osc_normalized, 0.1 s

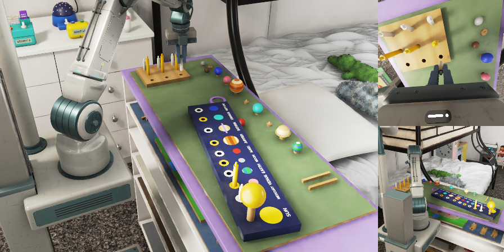R 523 335 95, 0 1 -100, 98 -20 0, 10. Base. Camera -50 -999 754, 34 76 -56, 91 -42 -1

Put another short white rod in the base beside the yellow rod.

[-0.027, -0.129, 0.058, 0.000, 0.000, 0.000, 1.00, 0.000, 0.000, 0.000]
